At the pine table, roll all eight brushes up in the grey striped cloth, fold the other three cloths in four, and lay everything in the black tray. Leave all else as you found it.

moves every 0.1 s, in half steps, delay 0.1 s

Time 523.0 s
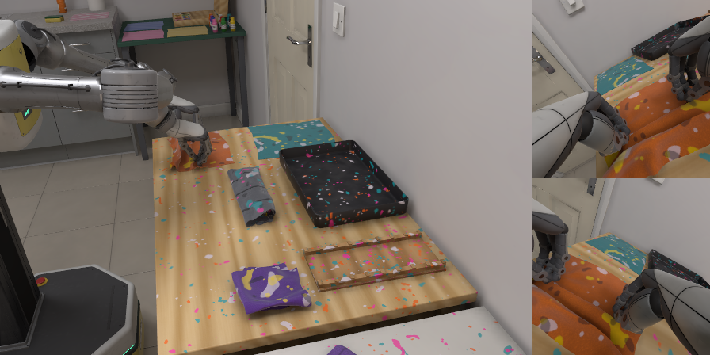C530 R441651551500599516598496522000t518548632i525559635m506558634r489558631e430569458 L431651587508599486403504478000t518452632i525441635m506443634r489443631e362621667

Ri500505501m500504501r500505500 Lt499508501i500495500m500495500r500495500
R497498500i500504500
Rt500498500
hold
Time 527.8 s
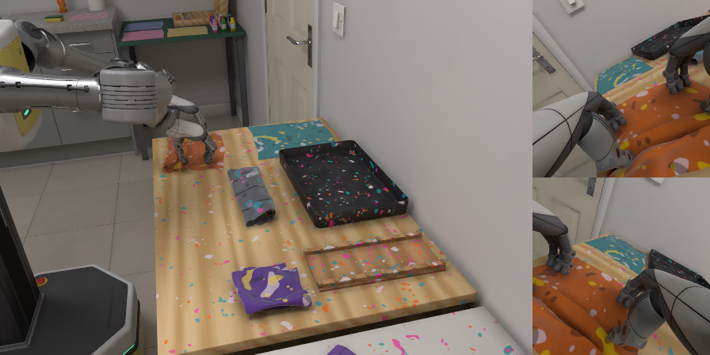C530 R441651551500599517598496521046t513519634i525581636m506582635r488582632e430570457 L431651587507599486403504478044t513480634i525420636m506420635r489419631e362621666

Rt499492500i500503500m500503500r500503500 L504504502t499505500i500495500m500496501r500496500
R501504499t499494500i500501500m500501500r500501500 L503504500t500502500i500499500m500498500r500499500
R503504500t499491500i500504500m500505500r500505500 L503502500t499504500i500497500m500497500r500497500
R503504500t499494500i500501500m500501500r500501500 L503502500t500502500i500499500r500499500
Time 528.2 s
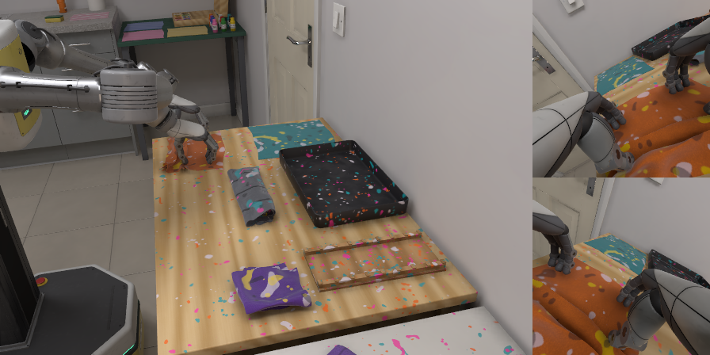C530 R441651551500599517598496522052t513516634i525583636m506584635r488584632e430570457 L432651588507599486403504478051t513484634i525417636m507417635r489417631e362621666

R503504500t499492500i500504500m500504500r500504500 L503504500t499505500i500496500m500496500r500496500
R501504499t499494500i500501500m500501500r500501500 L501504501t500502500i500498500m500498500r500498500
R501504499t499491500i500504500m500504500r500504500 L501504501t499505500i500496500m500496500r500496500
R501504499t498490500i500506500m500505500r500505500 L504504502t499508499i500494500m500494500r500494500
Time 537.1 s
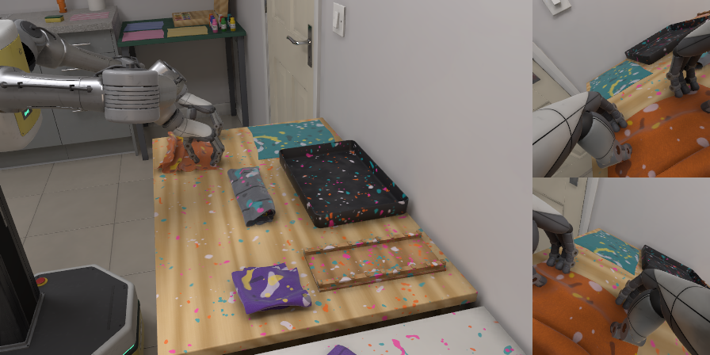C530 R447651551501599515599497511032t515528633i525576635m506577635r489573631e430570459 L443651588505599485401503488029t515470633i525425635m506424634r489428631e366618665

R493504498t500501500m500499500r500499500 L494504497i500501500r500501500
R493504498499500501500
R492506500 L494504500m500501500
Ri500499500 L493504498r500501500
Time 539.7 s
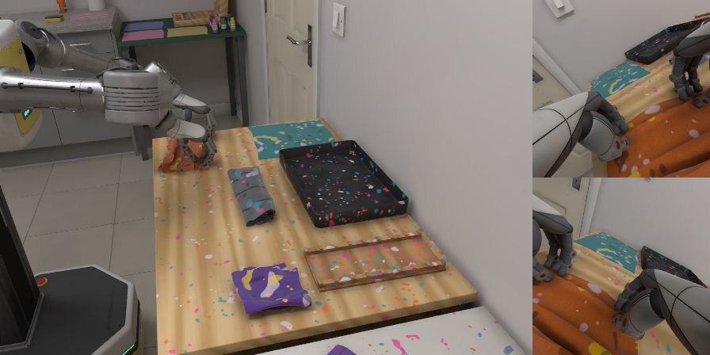C530 R443651550504599516599494511007t518543631i524565634m507568634r489566631e430571459 L439651587507599485401505488007t518457632i524436634m506432634r489434631e363620666

R492506500t499501500i500498500 L493504498t499498499i500502499m500502500r500502500
R492504500t499501500 L493504498t499498499m500502500r500502500
R492504500t499501500 L493504498t499498499i500502500m500502500
R493506498t499502500i500498500m500499501r500499501 L493504498500500500500t499499500
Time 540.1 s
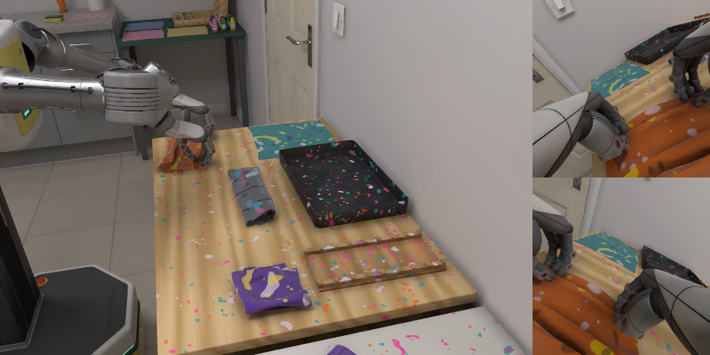C530 R442651550504599516599495511005t518544631i524564634m507566634r489564631e430571459 L439651587507599485401505488004t518455631i524437633m507434634r489436631e363620666

R493506498t499502500r500498501 L494504500t499499500
R492506497t499502500 L494504500t499499500r500501500
R490506498t499502499i500498499m500499500r500498500 L493504498t499498500i500501500m500502501
Rt499502499m500498500 L493504498500500500500t499498500
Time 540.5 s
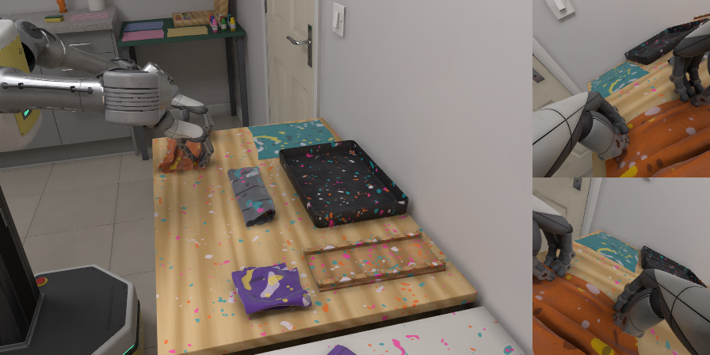C530 R441651550504599516599494511003t518545632i524563634m507565634r489562631e430571459 L438651587508599485401506488002t518455631i524438634m507434634r489437631e363621666

R493506498500500500500t499502499i500498499 L493506498t499498500r500501500
Rt499502500 L494506500t499498500i500502500m500502500r500502501
Rt499502500i500499500 Lt499498500
R496504498501500501500t499502500 Lt499498499m500503500
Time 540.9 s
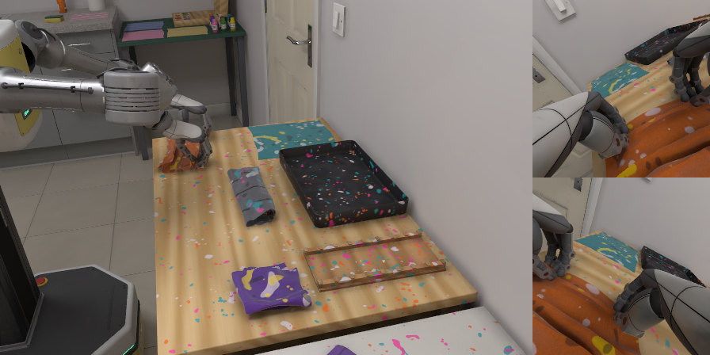C530 R441651550504599516599494512000t518546631i524561633m507563634r489561631e431571460 L437651587508599485401506488000t518453632i524439634m507436634r489439631e362621666

Rt499502500i500498500r500499500 Lt499497499i500502499r500502500
Rt499502500 L497506500499500501500t499497499
Rt499504498i499496499m500498500r500498500 Lt500496499i499503499m499503500
Rt500510496i499493498m500496500 Lt500490496i499506498m499504499
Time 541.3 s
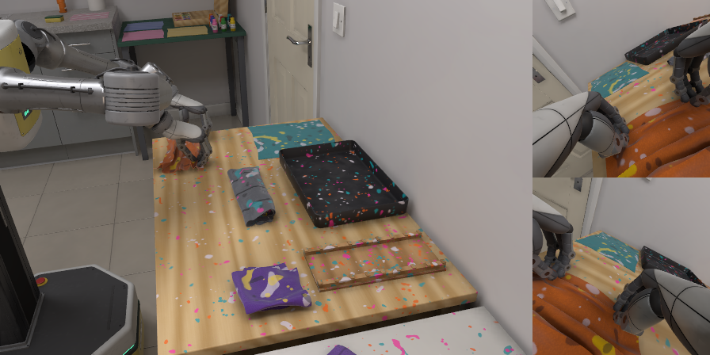C530 R440651550504599516599494512000t518546632i525561634m507563634r489561631e430571459 L437651587508598485401506488000t518453632i524441634m507437634r489440632e362621666

R496506498t500511496i499492498 L494506500t500490496
Rt500510496m500497499 L494504500t500490496i499506498m500504499r500501500
Rt500510496i499492497m499497499r500499501 Lt500491496
R496506498t500511496i499491497r500498501 Lt500491497
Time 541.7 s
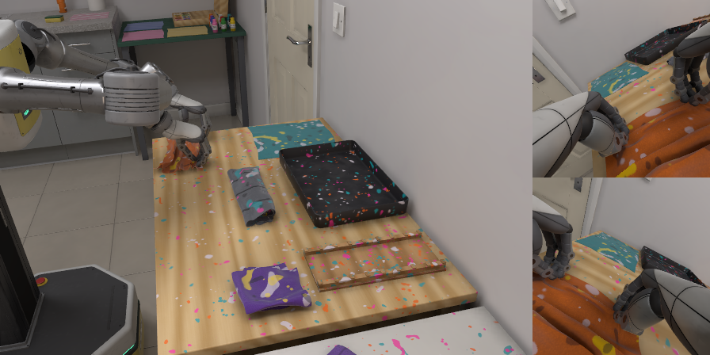C530 R440651550504599517599494512000t518548631i525561635m507561634r489559631e430571459 L437651587508598485401506488000t519450631i524441634m506439634r489441631e362621667

Rt500511496 L496504498t500491497m500504499
R494506497t500511496m500497499 Lt500491496r500501500
Rt500511495m500496499 Lt500491496i499508498
Rt500511495 L497504500t500490495i499508497m500505498
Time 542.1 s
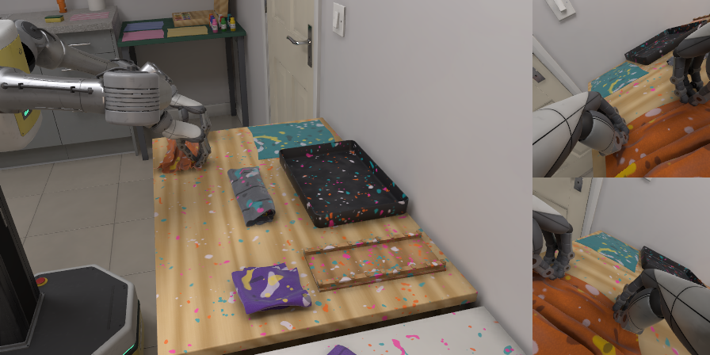C530 R440651550504599516599494512000t518549632i525560635m506560634r489557631e430571459 L437651587508598484401506488000t519450631i524441634m506439634r489442631e362621667

R496506498t500511495 Lt500490496
Rt500511496i498491497r499500500 Lt500490496r500501500
Rt500511496 Lt500490496
Rt500511496 Lt500490496
R496502498t500511495i498490496m500496499r500499500 L497500500t500490496
R496498498t500511495 L497496500t500490496
R499492499t500511495m500495499 L500490500t500490495
R499484499t500511495 L500482500t500492497i499507498m500504499
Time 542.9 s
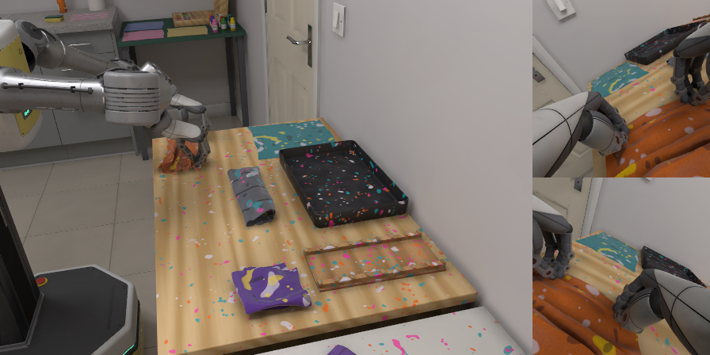C530 R440651550504599516599494512000t519549632i525560635m506560634r488556631e430571459 L436651587508598484401506488000t519450631i524441634m506439634r489443631e362621667

R499480499t500509496 L500478500t499498499i499503499m500502500
R499478499t500509496 L500478500t499501500i500502499m500501500
R500482500t500510496 L499484499t499499500i500503499r500501500
R500488500t500510496 L499488499t499499500
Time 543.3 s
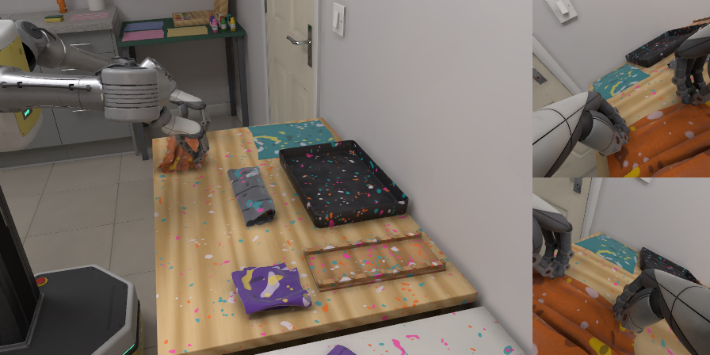C530 R440648550504599517599494511000t519551631i525560635m506556634r488556631e430569458 L437647587508598484401506488000t518451632i524440635m506441634r489443631e363619667

R500494500t500510496 Lt499498500
Rt500510496i498490496r500499500 Lt499498499i499503499
Rt498491504i500501501m500502502 Lt500498499m500501500
Rt499494504i500497501m500498502r500499500 Lt500498499
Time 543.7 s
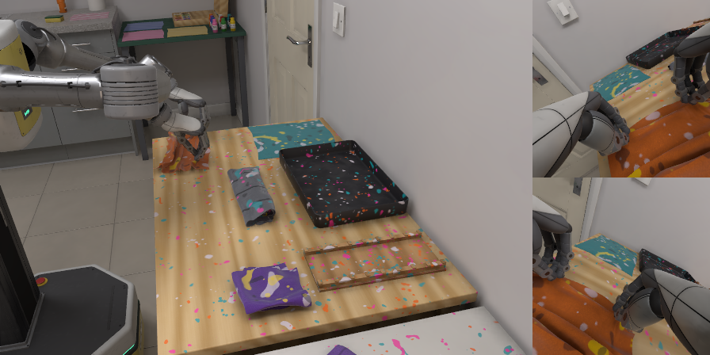C530 R440646550504599517599494512000t519551631i525560635m506556634r488556631e430568458 L437646587507598484401506488000t518452632i525441635m506440634r489444631e364619667

Rt499496503i500496500 Lt500498499
Ri500494500 Lt500497499
Rt500500499i500497500m500500499r500501500 Lt500497499
Rt500500499i499499499 Lt500497499
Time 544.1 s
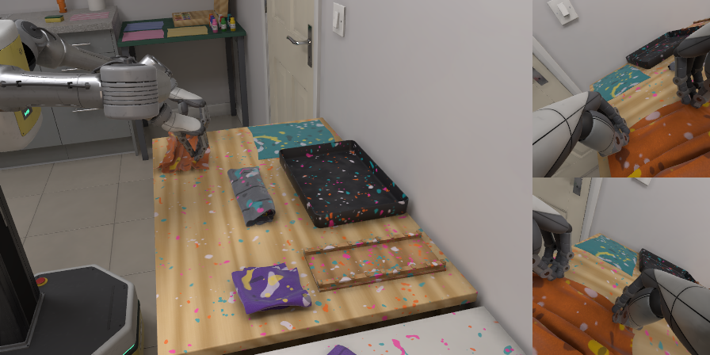C530 R440646550504599517599494512000t518545635i526557636m506555636r488555631e430568458 L437646587508598484401506488000t518452632i525441635m506441635r489444631e364619667

R499498499500502500500t500498500i499501499m500503500r500504500 Lt500497499
Rt500498500i499501499m500504500r500504500 Lt500497499
R496498498500502500500i500504500 Lt500497499
R496500498499502501500t500499499i501506500r500502500 Lt500497499
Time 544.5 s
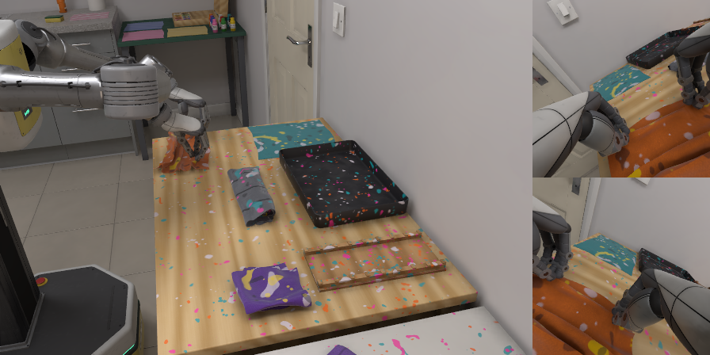C530 R440646550504599516599495511000t517542635i524554636m506558635r488558631e430568458 L437646587508598484401506488000t518452632i525441635m506441635r489444631e364619667

R497500497499504501500 Lt500497499
R497500497t500499500i500503499m500501500r500502500 Lt500497499
R497500497500502500500i500504500m500502500 Lt500497499
Rt500498500i500503500r500502500 Lt500497499
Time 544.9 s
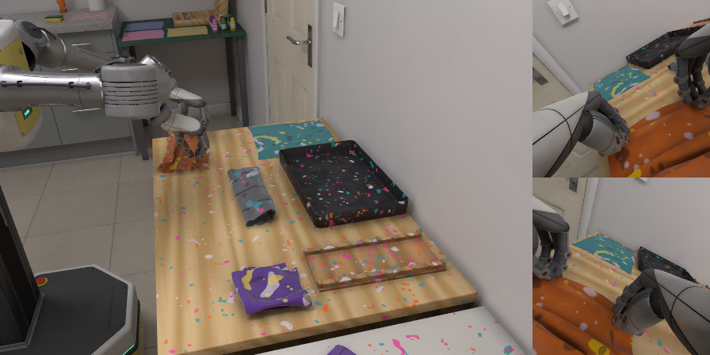C530 R440646549503599516600495509002t517541634i525559635m506559635r488560631e430568459 L437646587508598484401506488000t518452632i525441635m506441635r489444631e364619667

R497502500t500497500i501505500m500504500r500503500 Lt500497499
R497506500t499497500i500504500r500503500 Lt500497499
R497512500r500503500 Lt500497499
R496516498t500498500i500502500m500502500 Lt500497499
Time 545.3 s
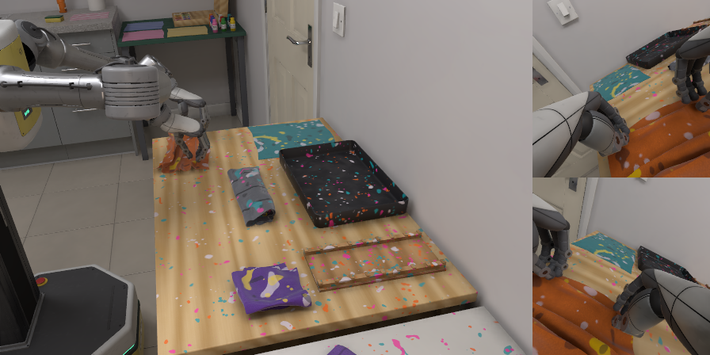C530 R440647549503599516600495508009t516538635i525563635m506563635r488563631e430569459 L437646587508598484401506488000t518452632i525441635m506441635r489444631e364619667

R497514497t500497500i500503500m500503500r500503500 Lt500497499
R499510499t499494500i500506500m500506500r500506500 Lt500497499
R497506500t499491499i500509500m500509500r500509500 Lt500497499
R497502500t499491499i500509500m500509500r500509500 Lt500497499
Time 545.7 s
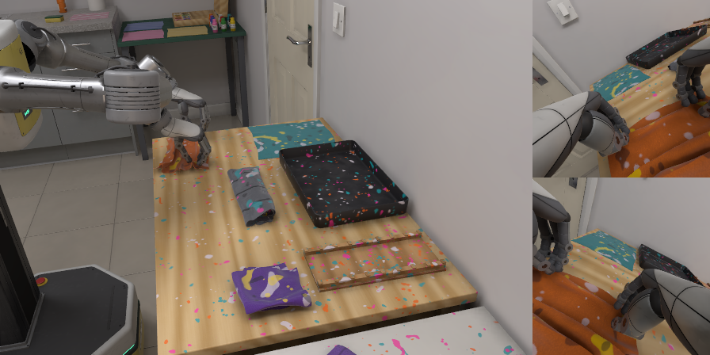C530 R440650549503599516600495508016t516535635i525567635m506567635r488567631e431571460 L437646587508598484401506488000t518452632i525441635m506441635r489444631e364619667

Rt499494500 Lt500497499
Lt500497499
Rt500501500 Lt500497499
Rt500503500i500499500r500497500 Lt500497499
Rt501508499i500497500m500499500r500495500 Lt500497499
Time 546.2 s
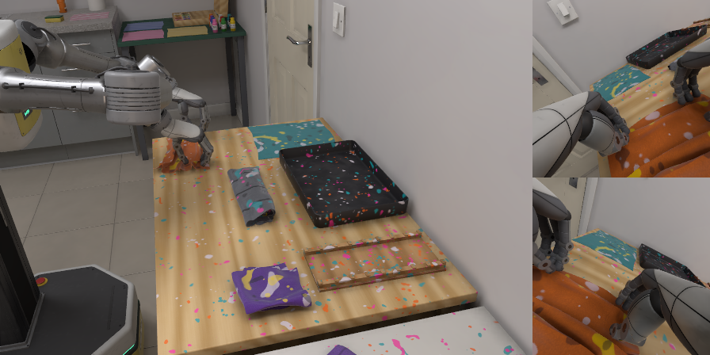C530 R440651549503599516600495508034t515526634i525576635m506576635r488576631e431571460 L437646587508598484401506488000t518452632i525441635m506441635r489444631e364619667

Rt501511498i500495499m500497499r500495500 Lt500497499
Rt501511498i500495499 Lt500497499
Rt499497501i500498501m500498501r500500501 Lt500497499
Rt499495501i500501501m500501501r500499500 Lt500497499
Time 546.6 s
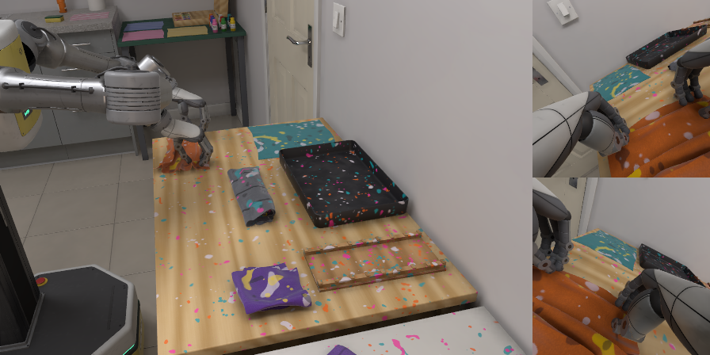C530 R440651549503599516600495508020t516537633i525571635m506573634r488571631e431571460 L437646587508598484401506488000t518452632i525441635m506441635r489444631e364619667

Rt499500500i500498500m500499500r500497500 Lt500497499
Rt500499501i500498500m500498500r500498500 Lt500497499
Rt500501501i500496500m500495500r500498500 Lt500497499
Rr500499500 Lt500497499
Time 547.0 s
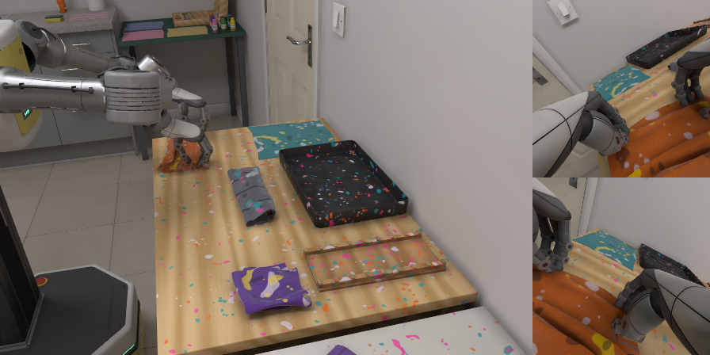C530 R440651549503599516600495508021t516534634i525570635m506572635r488569631e431571460 L437646587508598484401506488000t518452632i525441635m506441635r489444631e364619667

Rt500502500i500499500m501500500r500497500 Lt500498499
Rt501507498i500496499m500499499r500495500 Lt500498499
Rt500502500i500498500m500498500r500499500 Lt500497499
Ri500499500m499500500r500498500 Lt500497499
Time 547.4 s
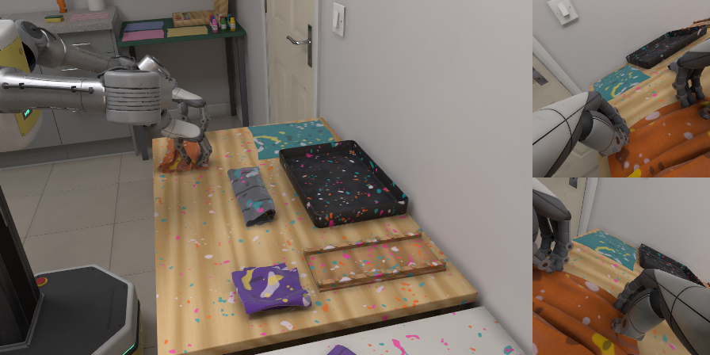C530 R440651549503599516600495508017t516535634i525567635m507570635r488566631e431571460 L437646587508598484401506488000t518452632i525441635m506441635r489444631e364619667

Rt500503499i500499499m500499500r500498500 Lt500497499
Rt501509497i499495498m500498499r500496500 Lt500497499
Rt501511496i499494498m500497499 Lt500497499
Rt500508498 Lt500497499
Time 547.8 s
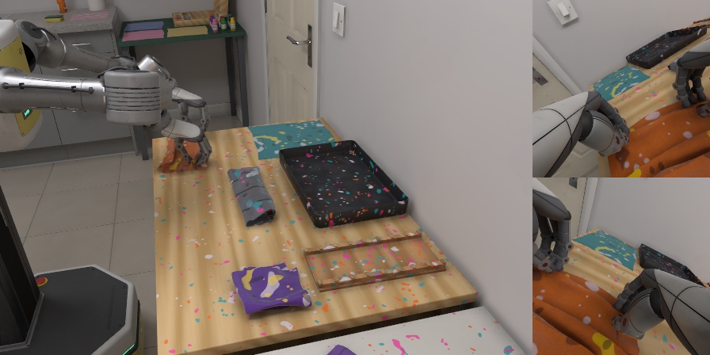C530 R440651549503599516600495508010t517540633i524564634m506568635r488563631e431571460 L437646587508598484401506488000t518452632i525441635m506441635r489444631e364619667

R499500499t500504499i500498500 Lt500497499
Rt499502500 Lt500497499
R499500499500502500500t499502499m500499500 Lt500497499
Rt499503499 Lt500497499
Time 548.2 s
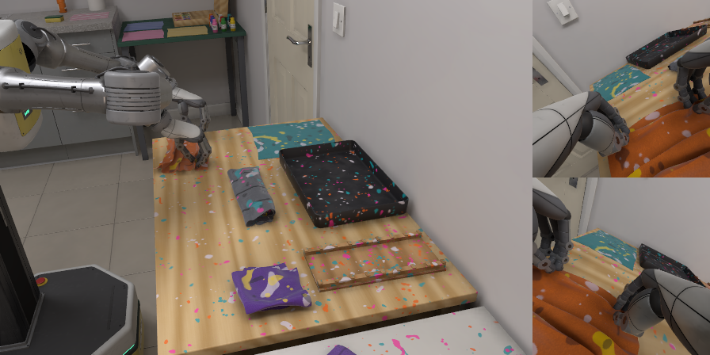C530 R440651549503599516600495508002t518546632i524561634m506566634r488562631e431571460 L437646587508598484401506488000t518452632i525441635m506441635r489444631e364619667

Rt499503499i500498499m500499500r500499500 Lt500497499
R499498501t499503499 Lt500497499
Rt499503499 Lt500497499
Rt499502499 Lt500497499
Rt499502499 Lt500497499
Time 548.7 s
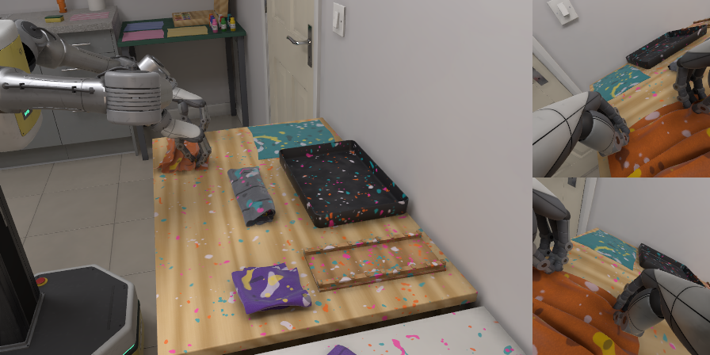C530 R440651549503599516600496507001t518546632i524561634m506565634r488561631e431571460 L437646587508598484401506488000t518452632i525441635m506441635r489444631e364619667

Rt499502500 Lt500497499
Rt499502500 Lt500497499
Rt499502500 Lt500497499
Rt499503499i500497500m500499500 Lt500497499
Rt499503499 Lt500497499
Rt499503499r500499500 Lt500497499
Rt500504499i499496499m500499500 L499502499501498501500t500497499
Rt500504499 L499506499t500497499
Rt500504499m500499500r500499500 L499506499t500497499
Rt500505499m500498500 L500504500500500503500t499499500r500499500
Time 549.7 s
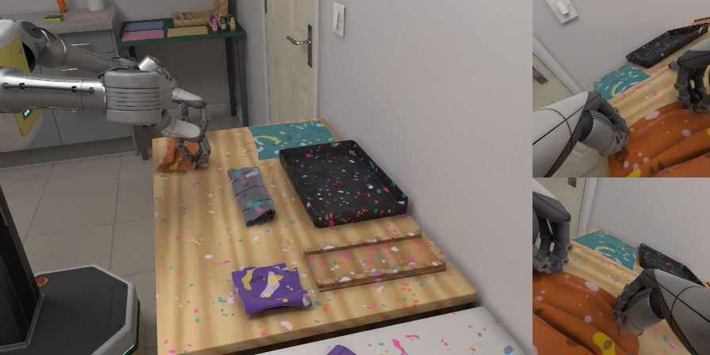C530 R440651549503599516600496507000t518546632i525561635m506564634r488560631e431571460 L437647587507599485401505487000t518452632i525441635m506441635r489444631e364619667

Rt500505499i499495499r500499500 L500502500t499503501i500501500m500499500r500497500
Rt500505498r500499500 Lt498509502i500496501m500496501r500492500
Rt500505498i499494498r500498500 L499500499t498511502i500494501m500494501r500492500
Rt500506498m500498500 Lr500493500
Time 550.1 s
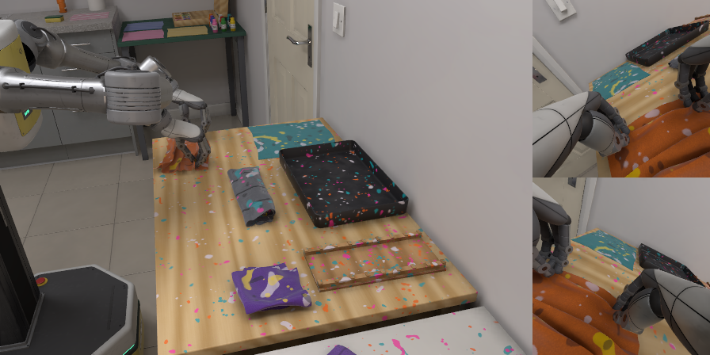C530 R440651549503599516600496507000t518546633i524561635m506563634r489559631e431571460 L437648587506599485401504487000t518455633i525441635m506439635r489441631e364619666

R499500499t500506498
Rt500506498
Rt500506498
Rt500506498
Rt500506498 Lt500499500i500501500m500501500r500501500
Rt500506498 Lt500503500i500497500m500498500r500498500
Rt500506498 Lt499504500i500496500m500496500r500496500
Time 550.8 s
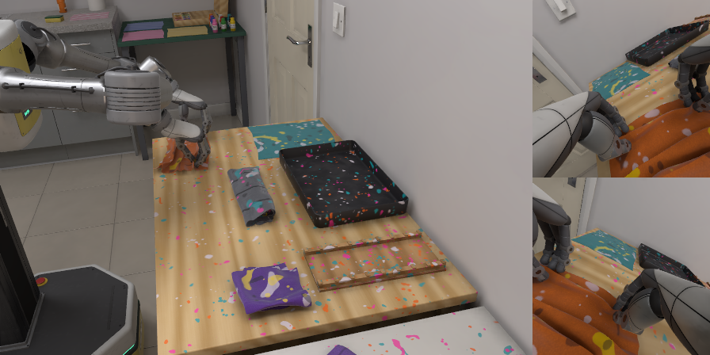C530 R440651549503599516600496507000t518546633i524561635m506562635r489557631e431571460 L437648587506599485401504487012t516464635i525435636m506435636r489434631e364619666

Rt500506498
Rt500506498
Rt500506498
Rt500506498 Lt500499500i500501500m500501500r500502500
Rt500506498 L497500500t500502500i500498500m500498500r500498500
Rt500506498 Lt500503500i500497500m500497500r500497500
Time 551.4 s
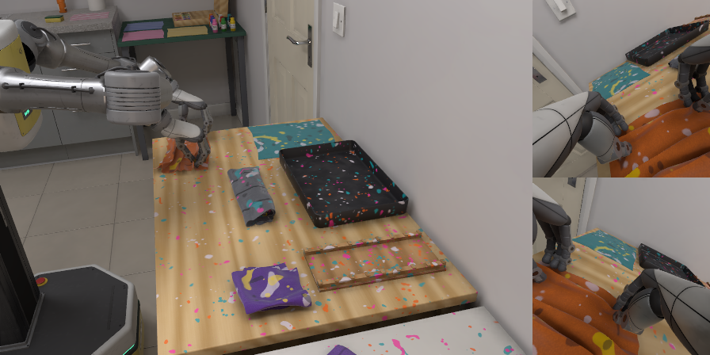C530 R440651549503599516600496507000t518546633i524561635m506562635r489557631e431571460 L437648587506599485401504487020t516468635i525431636m506431636r489431631e364619666

Rt500506498
Rt500506498 Li500498500
Rt500506498
Rt500506498
Rt500506498
Rt500506498 Lt500499500i500501500m500501500r500501500
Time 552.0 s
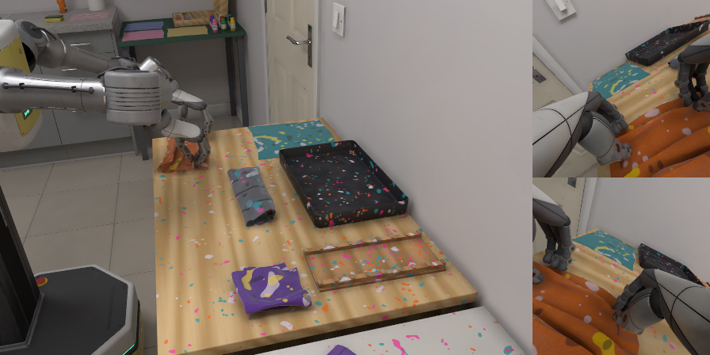C530 R440651549503599516600496507000t518546633i524561635m506562635r489557631e431571460 L437648587506599485401504487026t515470635i525428636m506428636r489428631e364619666

Rt500506498 L499500499t500501500i500499500m500499500r500499500
Rt500506498 L499504499t500499500i500501500m500501500r500501500
Rt500506498 L499508499t500502500i500498500m500498500r500498500
Rt500506498 L499508499t500499500i500501500m500501500r500501500
Rt500506498 L499508499t500503500i500498500m500497500r500497500
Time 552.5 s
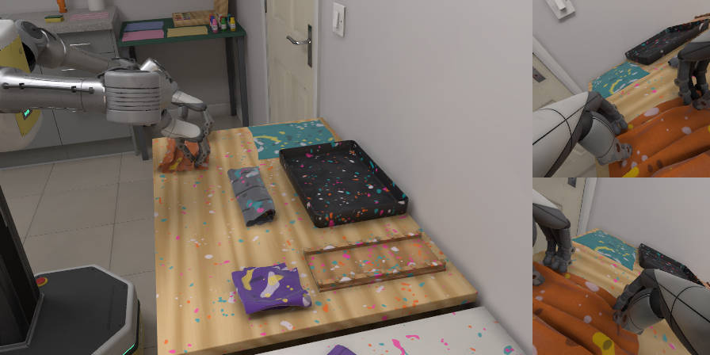C530 R440651549503599516600496507000t518546633i524561635m506562635r489557631e431571460 L437649587506599485401504487027t515471635i525428636m506428636r489427631e364620666

Rt500506498 L499506499i500498500
Rt500506498 L497504500
Rt500506498
Rt500506498
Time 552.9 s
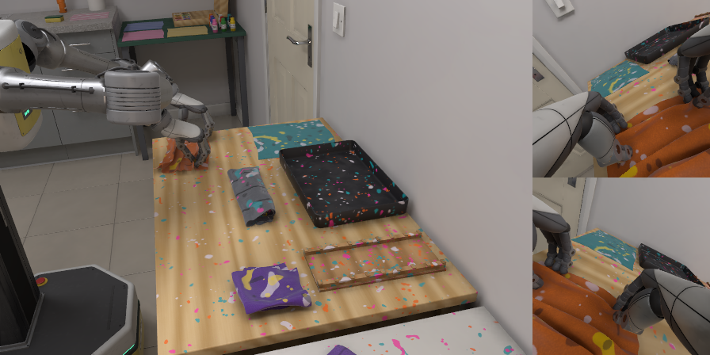C530 R440651549503599516600496507000t518546633i524561635m506562635r489557631e431571460 L437651587506599485401504487031t515473635i525426636m506425636r489425631e363621666

Rt500506498
Rt500506498 Lt500498500i500502500m500502500r500502500
Rt500506498
Rt500506498 Lt500498500r500501500
Rt500506498 Lt500497499i500502499r500503500
Rt500506498 Lt501493498i500504499m500502499r500506500
Rt500506498 Lt501489498i500506499m500504499r500507500
Rt500506498 Lt501492498m500503499
